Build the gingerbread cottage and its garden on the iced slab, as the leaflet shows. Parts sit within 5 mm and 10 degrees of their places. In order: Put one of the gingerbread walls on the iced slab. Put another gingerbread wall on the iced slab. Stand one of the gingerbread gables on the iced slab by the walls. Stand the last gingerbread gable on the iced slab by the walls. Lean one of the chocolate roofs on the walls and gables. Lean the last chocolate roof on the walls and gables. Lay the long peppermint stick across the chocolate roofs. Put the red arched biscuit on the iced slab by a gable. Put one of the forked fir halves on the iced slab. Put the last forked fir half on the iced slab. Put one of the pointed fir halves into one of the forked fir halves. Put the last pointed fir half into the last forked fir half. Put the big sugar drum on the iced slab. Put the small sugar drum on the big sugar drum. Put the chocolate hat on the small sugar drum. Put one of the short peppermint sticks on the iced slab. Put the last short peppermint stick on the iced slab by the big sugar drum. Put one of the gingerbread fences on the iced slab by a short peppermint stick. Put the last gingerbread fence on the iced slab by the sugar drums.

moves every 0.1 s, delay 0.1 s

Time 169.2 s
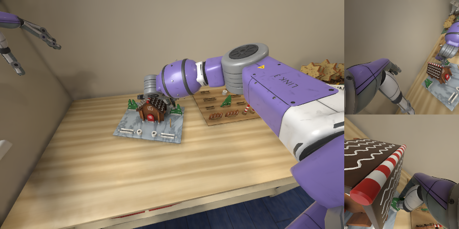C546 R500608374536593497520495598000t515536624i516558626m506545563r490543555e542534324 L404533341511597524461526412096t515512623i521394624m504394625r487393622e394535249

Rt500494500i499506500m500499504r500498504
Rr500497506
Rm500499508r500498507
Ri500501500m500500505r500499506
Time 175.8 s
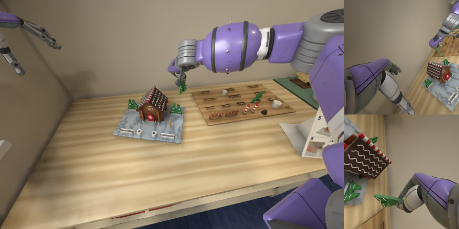C546 R507574386540579546425500566000t515536624i517554626m506545563r490544556e572517318 L404533341511597524461526412096t515512623i521394624m504394625r487393622e394535249

R447482495500486500500e471489506
R448482495500486500500e470490505
R448481496500486501500
R447482496500486501500
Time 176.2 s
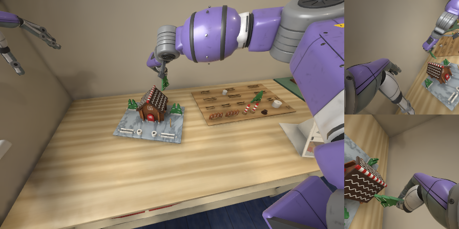C546 R485567384531579553413501549000t515536624i517554626m506545563r490544556e559512321 L404533341511597524461526412096t515512623i521394624m504394625r487393622e394535249

R447486495500486500500
R447491495500485500500e463497501
R448499496500485500500
R452513496501487501500
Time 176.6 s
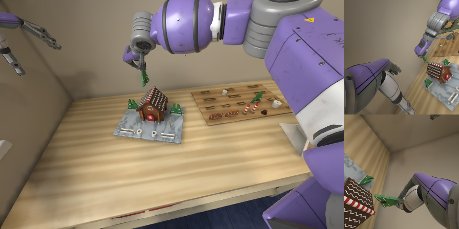C546 R462561382519579558405501530000t515536624i517554626m506545563r490544556e544511322 L404533341511597524461526412096t515512623i521394624m504394625r487393622e394535249

R459528497501489501500
R473541498500492500500
R486545499500496500500e485524501
R495540500e491521501
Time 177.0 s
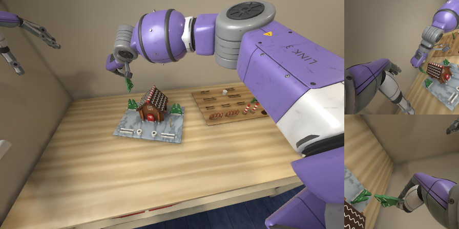C546 R444570381510579561401501515000t515536624i517554626m506545563r490544556e531518322 L404533340511597524461526412096t515512623i521394624m504394625r487393622e394535249

R498528500t503512496i501488496e496515500
R501515500e501508500
Re501502500
hold
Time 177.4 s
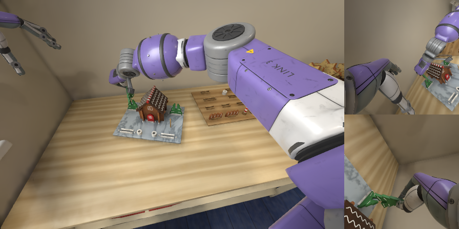C546 R442583381509579561401501514000t516536624i516554626m506545563r490544556e528525322 L404533341511597524461526412096t515512623i521394624m504394625r487393622e394535249

hold
hold
hold
R500500500501499502500
R500501500501498503500
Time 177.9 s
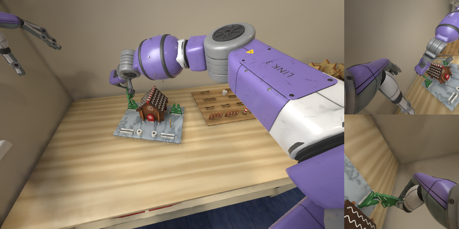C546 R443584381508579561401500513000t516536624i516554626m506545563r490544556e529525322 L404533341511597524461526412096t515512623i521394624m504394625r487393622e394535249

R501502500501498503500
R500502500502498503500
R500507500501498502500
R500512501
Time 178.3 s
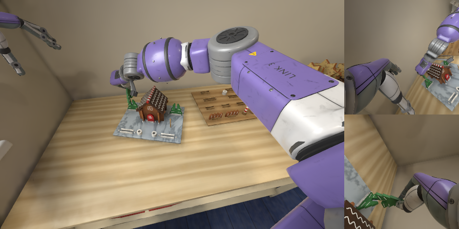C546 R442584381503578563401495510000t516536624i516554626m506545563r490544556e531526323 L404533341511597524461526412096t515512623i521394624m504394625r487393622e394535249

R500515501
R500516500
R500515500
R500515500
